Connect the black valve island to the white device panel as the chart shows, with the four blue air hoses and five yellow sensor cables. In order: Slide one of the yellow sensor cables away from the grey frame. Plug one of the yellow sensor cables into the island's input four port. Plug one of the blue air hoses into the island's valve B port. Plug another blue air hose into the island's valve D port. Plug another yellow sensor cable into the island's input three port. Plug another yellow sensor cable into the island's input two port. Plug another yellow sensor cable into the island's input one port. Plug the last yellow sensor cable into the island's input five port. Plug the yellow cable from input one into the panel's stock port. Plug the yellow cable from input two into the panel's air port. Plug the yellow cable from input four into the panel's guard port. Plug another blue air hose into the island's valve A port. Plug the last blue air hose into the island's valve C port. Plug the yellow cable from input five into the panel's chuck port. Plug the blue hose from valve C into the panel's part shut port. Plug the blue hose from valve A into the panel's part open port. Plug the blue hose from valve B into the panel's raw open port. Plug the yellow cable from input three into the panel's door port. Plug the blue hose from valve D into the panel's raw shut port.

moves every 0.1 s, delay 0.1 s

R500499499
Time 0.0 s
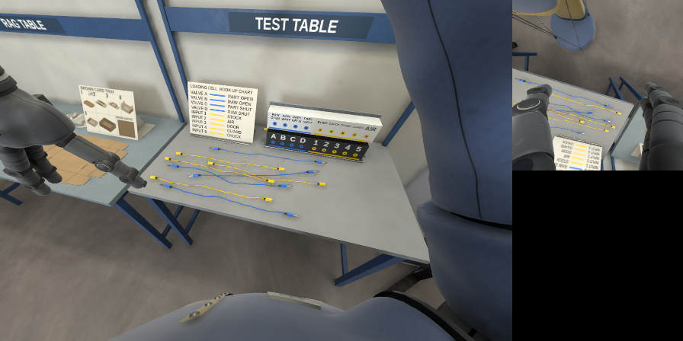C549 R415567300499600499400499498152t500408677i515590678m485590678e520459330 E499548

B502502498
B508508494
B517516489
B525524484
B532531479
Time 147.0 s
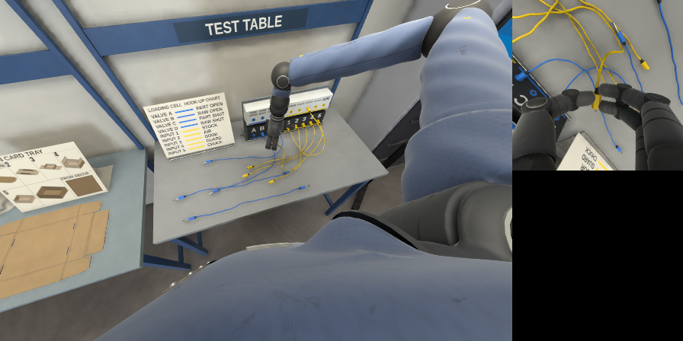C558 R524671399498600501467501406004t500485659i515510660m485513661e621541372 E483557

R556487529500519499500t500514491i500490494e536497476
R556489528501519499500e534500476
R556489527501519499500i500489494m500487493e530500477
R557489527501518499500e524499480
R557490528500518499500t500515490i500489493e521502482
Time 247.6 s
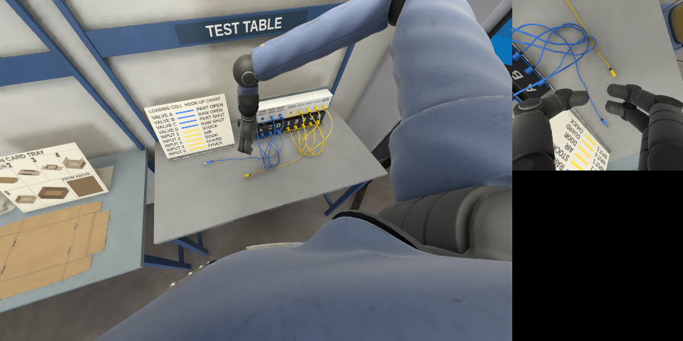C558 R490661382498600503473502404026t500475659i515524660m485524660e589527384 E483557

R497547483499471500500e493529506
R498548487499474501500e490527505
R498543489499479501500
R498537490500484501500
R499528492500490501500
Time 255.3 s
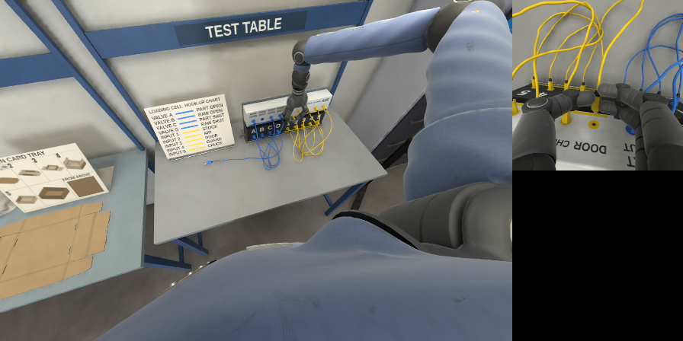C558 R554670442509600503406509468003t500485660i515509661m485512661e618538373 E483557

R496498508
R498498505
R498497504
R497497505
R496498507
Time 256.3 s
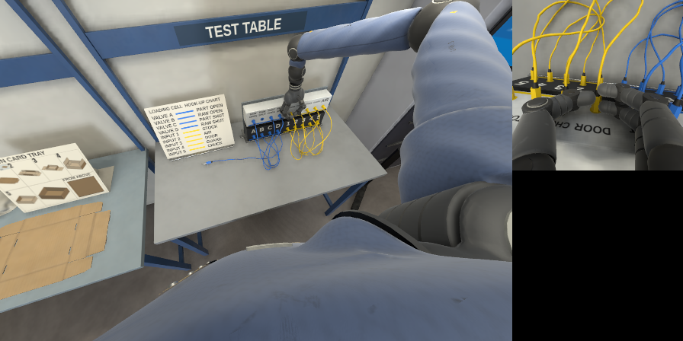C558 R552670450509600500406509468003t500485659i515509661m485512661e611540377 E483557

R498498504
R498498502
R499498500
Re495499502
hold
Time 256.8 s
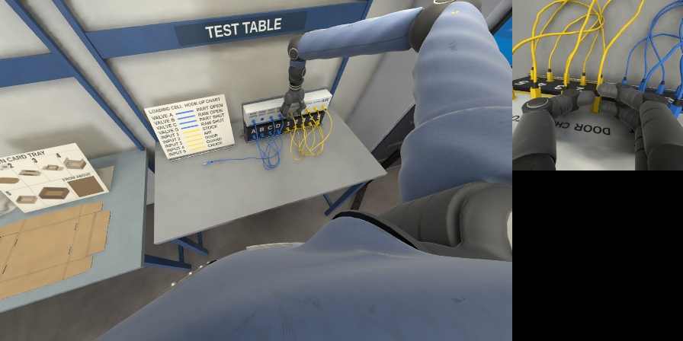C558 R552670450509600501406509468003t500485659i515509661m485512661e611540377 E483557

R498498500
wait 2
R499498499t500521485i500484489m500481489
R499498498500501499500t500510493i500495494m500492494
Rt500496499i500509498m500505498
R499498498500500499500t500490499i500515499m500511499
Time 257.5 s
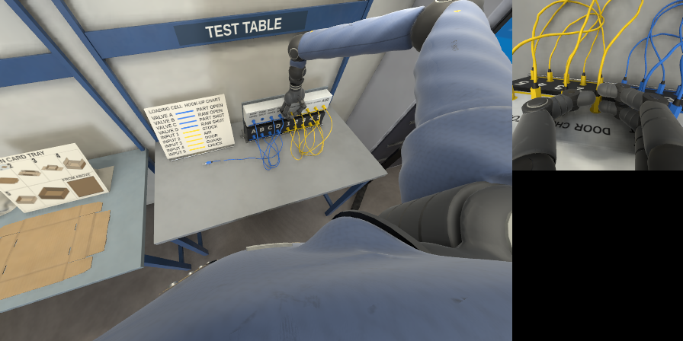C558 R552670449509600501405509469003t500485659i515509661m485512661e612539376 E483557

R499497498t500488500i500515500m500512500
R499496498500500499500i500509502m500511501
R499494498t500497500
R500492498500500499500m500501500
R500484496t500501500m500498500
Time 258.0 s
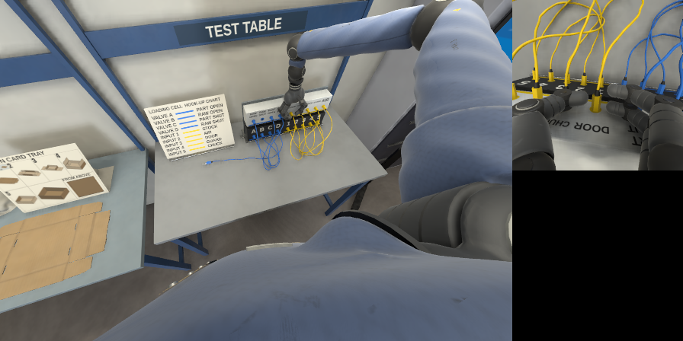C558 R552669449511599501406510469028t500474659i515524660m485525660e611538376 E483557

R498476493i500499499e500489499
R489470488500499500500
R476470483500496500500
R458482479499491500500
R444496477499486500500e473498512
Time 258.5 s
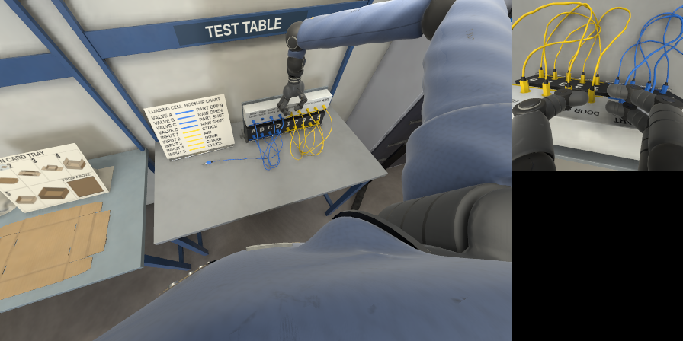C558 R547657445511599502407511466027t500475658i515524660m485524660e612532375 E483557

R439504476499483501500e467499514
R439504476500481502500e470500512
R441502475500480502500e470501511
R442500474499478502500e468502511
R442499474499477502500e468501510
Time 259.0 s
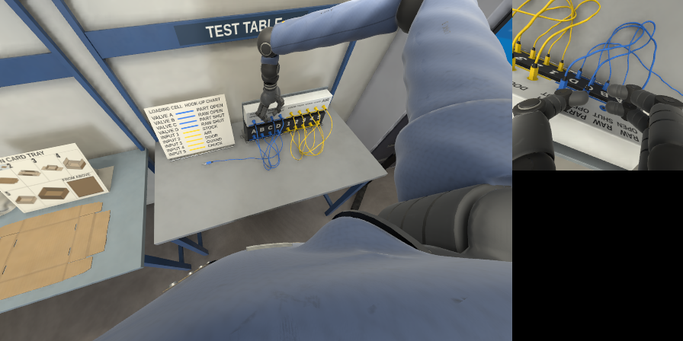C558 R519658434508600505420510441026t500475658i515523660m485524660e597530381 E483557

R442500473499477502500e467500509
R444500473499476502500e464502509
R444500472499476502500e464502508
R445503471498476502500e463503507
R446508471498476502500e462505506
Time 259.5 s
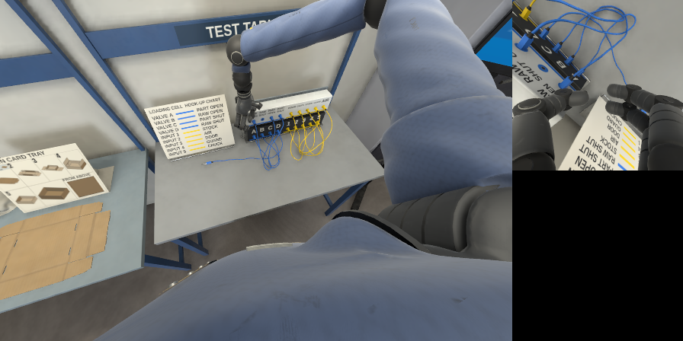C558 R484659419503600506457506410026t500475658i515523660m485524660e577529386 E483557

R446514473498477502500e458511506
R447520474498477502500e456514505
R448527476499478502500
R451532478499479501500
R454537481499481501500
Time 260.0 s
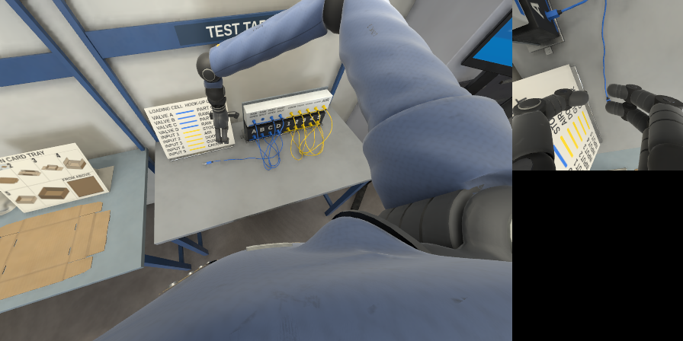C558 R455668405499600502500502400026t500475658i515523660m485524660e552534389 E483557

R457539484499484501500e454527498
R465537487500488501500e461524497
R474532491500491501500
R484525494500494501500
R490517497
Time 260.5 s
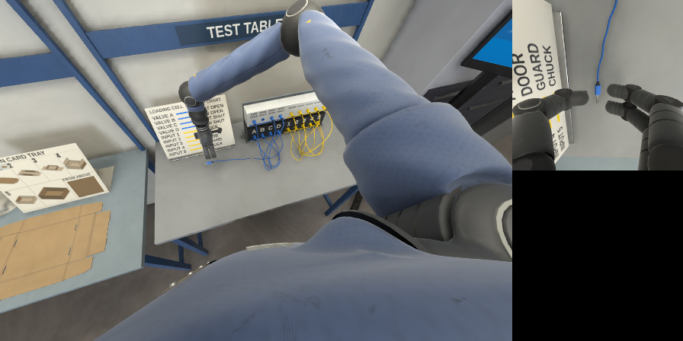C558 R435689397498600499528500404026t500475658i515523660m485524660e529547388 E483557

R495509498
R497503498
R498500499
hold
hold
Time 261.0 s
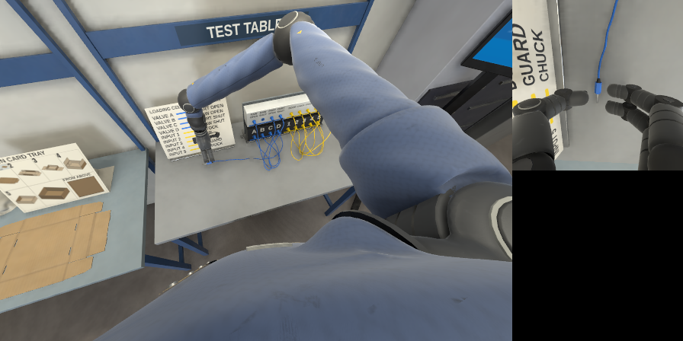C558 R431695396497600499530500405026t500475658i515523660m485524660e525551387 E483557

hold
R500503499
R500509498500499499500
R499515498
R499519498501500499500
R499521499501500499500
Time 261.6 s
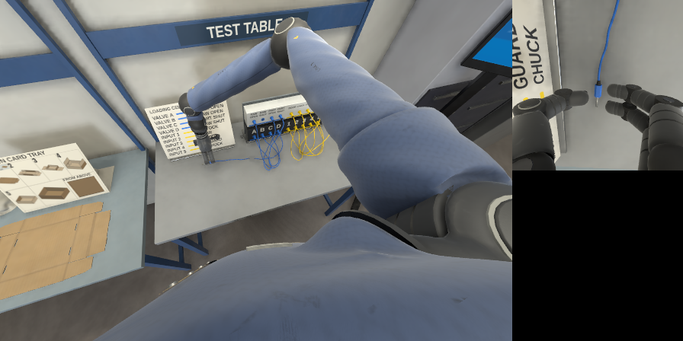C558 R431700396498600499531500405026t500475658i515523660m485524660e524554387 E483557

R499520499501500499500
R500517499
R500513499
R499508498
R499504498
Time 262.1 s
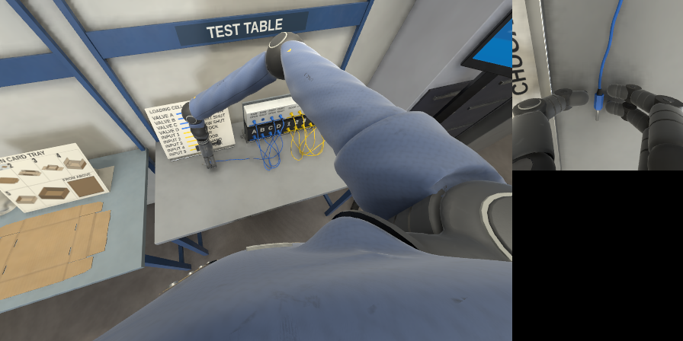C558 R432710396500600500531500405026t500475658i515523660m485524660e521562386 E483557

R500501499
hold
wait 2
R499499498t500504500i500495500m500495500
hold
R499499498500500501500t500504500m500495500
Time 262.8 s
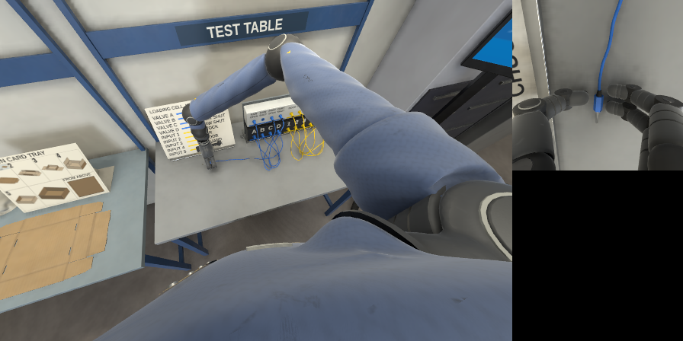C558 R431711396500600500531500405025t500475658i515523660m485523660e521563385 E483557

Rt500503500i500495500m500495500
Rt500503500i500495500m500495500
R499498498500500501500t500503500m500495500
Rt500504500i500495500m500495500
Rt500504500i500495500m500495500
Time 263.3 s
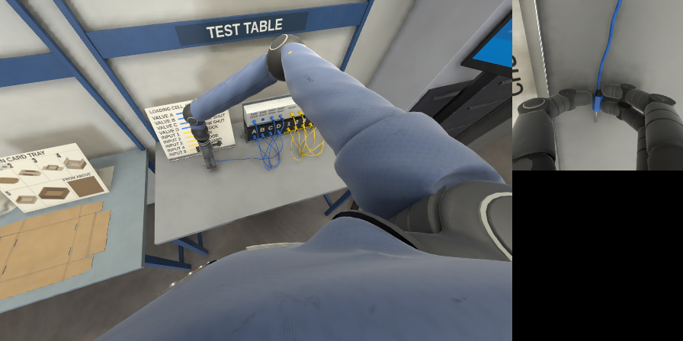C558 R431711396499600500531500405013t500480659i515516660m485516660e522563386 E483557

Rt500504500i500495500m500495500
Rt500499500i500495500m500499500
Rt500500499i500501500m500499499
Rt500509494i500494496m500492495
R498494499t500518489i500488492m500486492e495497500
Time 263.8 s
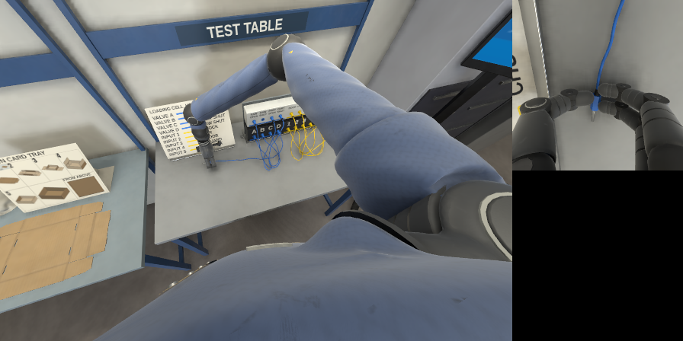C558 R431711396498600500531500405006t500483659i515510660m485512661e522563386 E483557

R498488496t500522486i500484490m500482489
R502482487
R509479477t500522485i500483489m500480488
R519483465
R529489455i500483489e525493505
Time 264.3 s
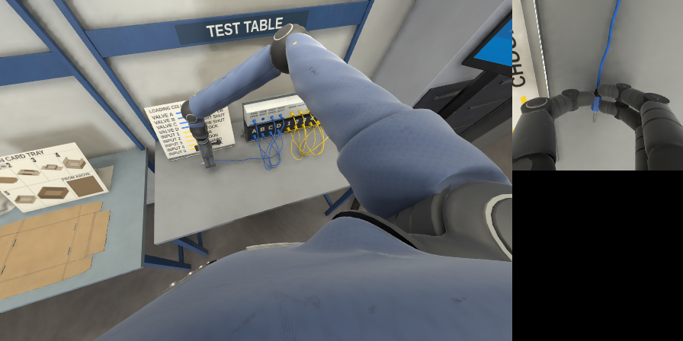C558 R432705392498600500531501405004t500485659i515510660m485512661e525557387 E483557

R536494450e526496504
R539496449499500499500e529498504
R542498450e529502503
R546500452e533503503
R549497456499501499500e535501502
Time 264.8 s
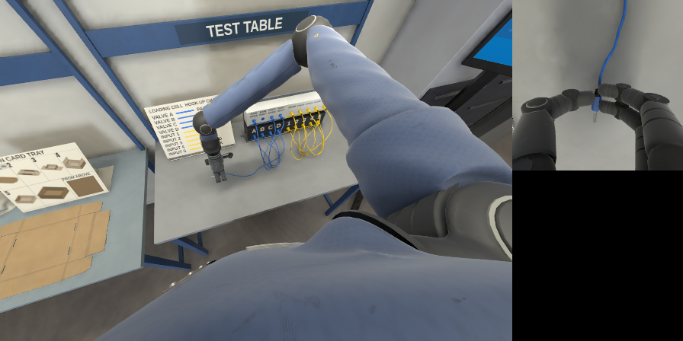C558 R452700365498600501531501405004t500485659i515510660m485512661e540554389 E483557

R551499458499503499500e537505501
R552499461499506500500e541504500
R554499464499509500500
R557499469499512499500
R559499474499513499500
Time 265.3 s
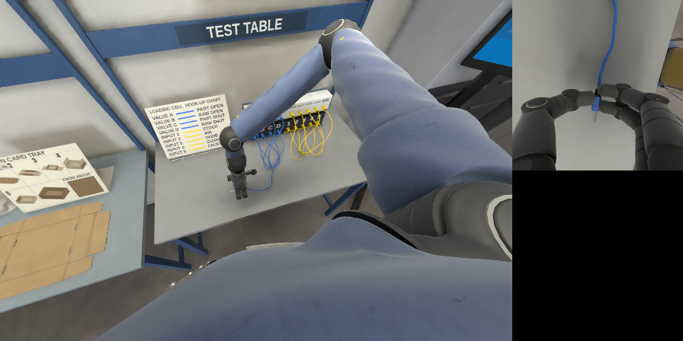C558 R481701343497600501522501403004t500485659i515510660m485512661e561557390 E483557

R561497480500514499500e560500492
R562496486500515499500e565499486
R561496492500516499500e573497482
R560495496499517499500e574494475
R555490502500517499500e575489472
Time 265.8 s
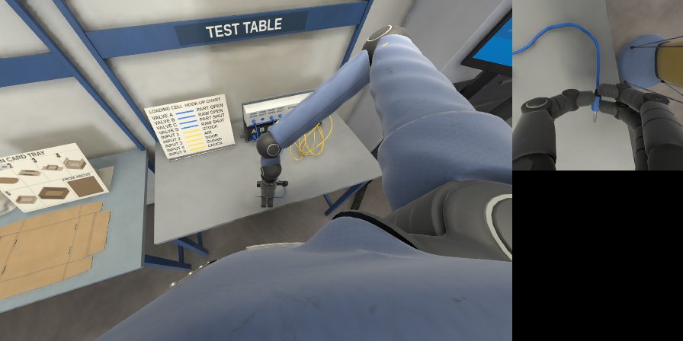C558 R514699334498600501495501400004t500485659i515510660m485512661e595557383 E483557

R551484508500516500500e573483466
R543475517500517500500
R535466527500518499500
R523457536500519499500e550478465
R514455541500519498500e541494469
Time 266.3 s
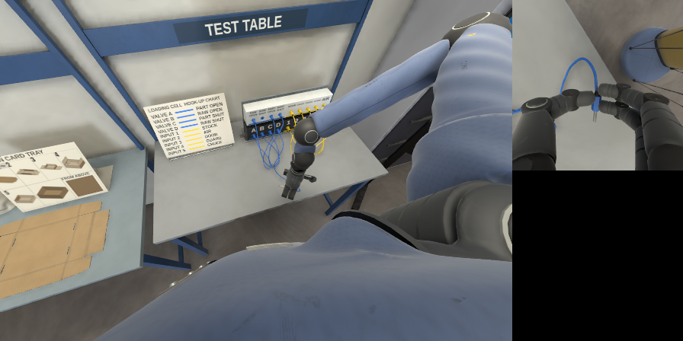C558 R539689340497600502466501406004t500485659i515510660m485512661e631545365 E483557

R506456545500519498500e525493479
R499461549500519499500e507485492
R489466553500518499500e494481504
R480472556501518498500e478482517
R473482555501518498500e470487523
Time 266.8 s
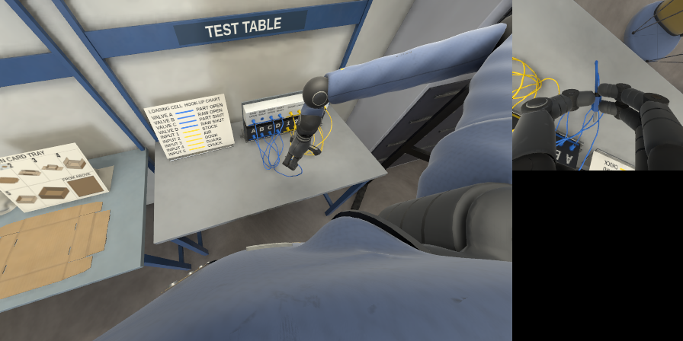C558 R543666368498600502432500427003t500485659i515509660m485512661e642539357 E483557

R467487554501517499500e464485525
R465490553501516500500e460487525
R465492553501515500500e459492524
R467497553501513500500e461499522
R469504552501512499500e459505522
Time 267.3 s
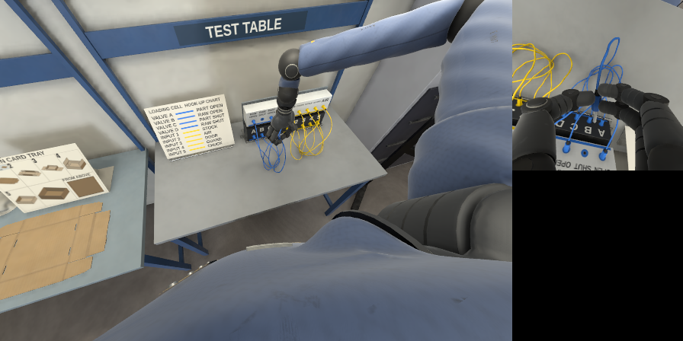C558 R527660398501600502412501452003t500485659i515509660m485512661e621531371 E483557

R475511546501510500500e465510518
R481516538501507500500
R488518527502504500500
R492515517502502500500
R497509509
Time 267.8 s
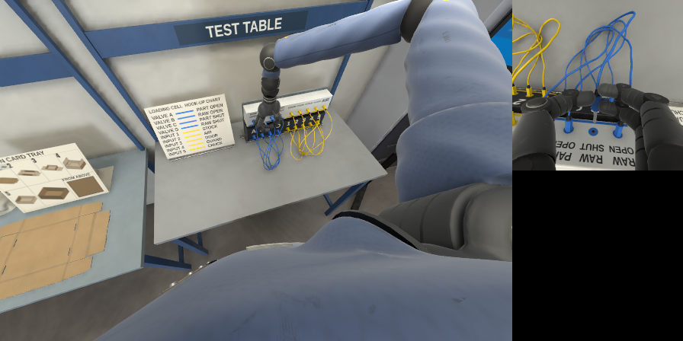C558 R515666420502600501406502467003t500485659i515509660m485512661e603535380 E483557

R499504503
hold
hold
hold
R499498499
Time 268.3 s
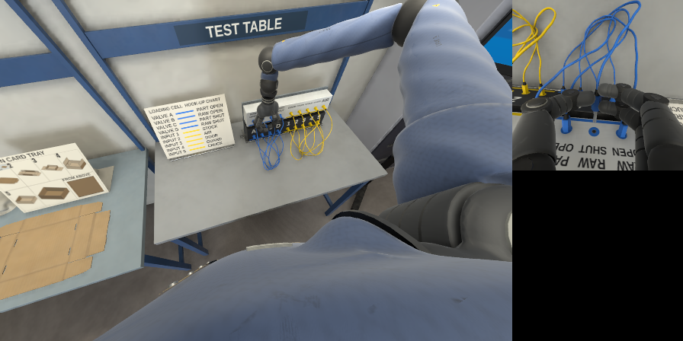C558 R514670424502600502405502468003t500485659i515509660m485512661e600538381 E483557

R498498502501500500500
R497498505
R496498506501501501500
R496498506
R497498505
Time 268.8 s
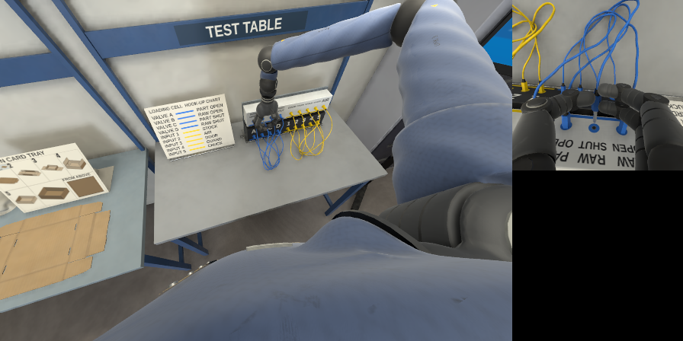C558 R513670427501600503405502468003t500485659i515509660m485512661e600538381 E483557

R498498504
R498499503
R498499503
R497498504
R498498503e494499502
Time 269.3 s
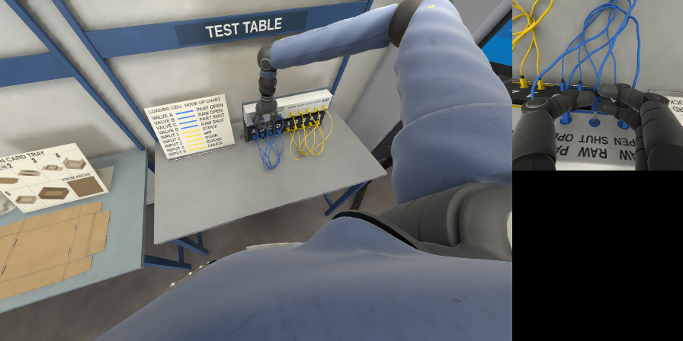C558 R512670430501600503405502469003t500485659i515509660m485512661e598538382 E483557

hold
R499498499
R499498499
hold
hold
R498498503
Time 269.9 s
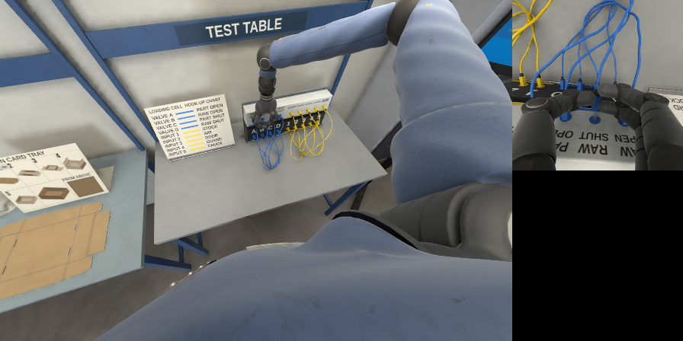C558 R511670431501600503405502469003t500485659i515509660m485512661e597538382 E483557

R497498507
R496498508
R496498509
R496498509
R496497511
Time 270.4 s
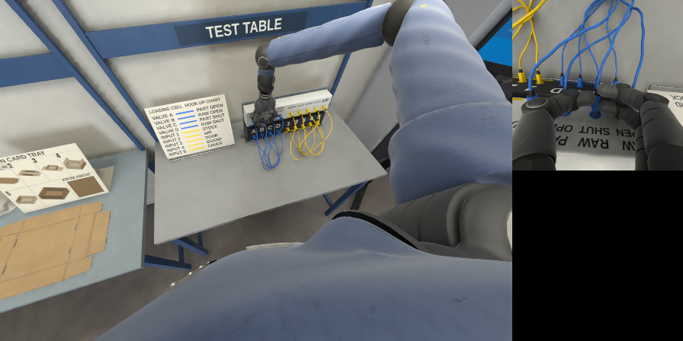C558 R510670435501600503405502469003t500485659i515509660m485512661e595538383 E483557

R495498513
R495498512
R497498508
hold
R498498505
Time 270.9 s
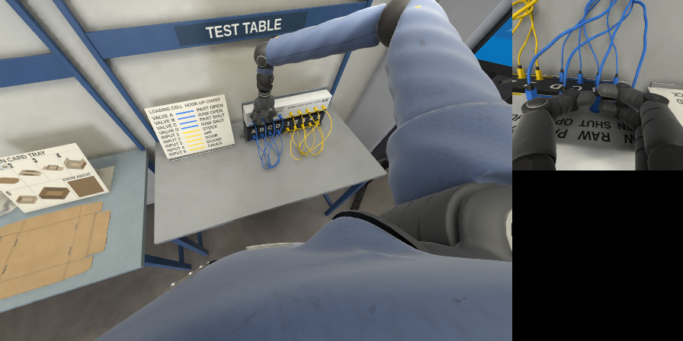C558 R509670438501600503405502468003t500485659i515509660m485512661e592539385 E483557

R498498502
R499498501
R499498500
R499498499
hold
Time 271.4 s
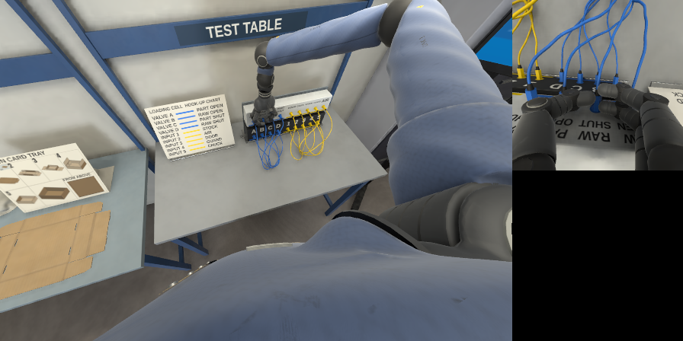C558 R510670437501600503405502469003t500485659i515509660m485512661e593539384 E483557

hold
R499498499t500520486i500485490m500482489
R499498498500500499500t500508494i500496495m500493495
R499497498t500494500i500509499m500506498
R499497498501500499500t500490500i500514500m500511500
Rt500488501i500515501m500512500
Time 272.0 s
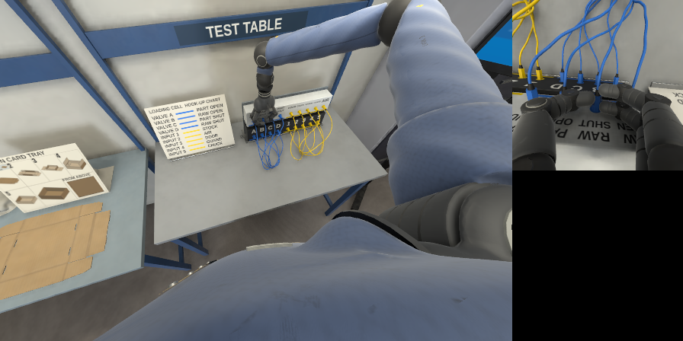C558 R510670437502600503405503469008t500483658i515513659m485514659e593538383 E483557

R499496497t500493500i500509501m500512501
R499495498500500499500t500498500i500503500m500511501
R499494498
R499489497m500499501
R500483495m500496500e500490499
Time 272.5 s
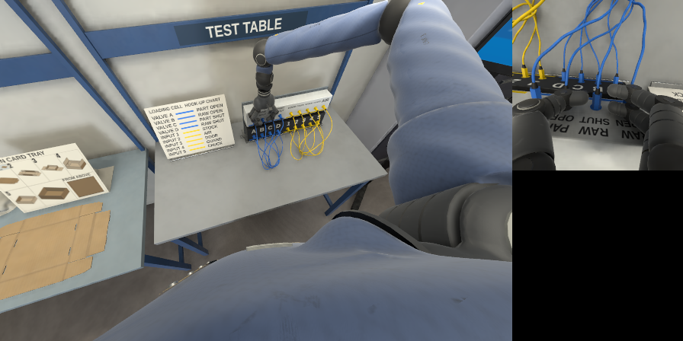C558 R510668436503600504405504469029t500475659i515524660m485528660e593537383 E483557

R501475494
R501469493
R501469493
R501474494
R500485496
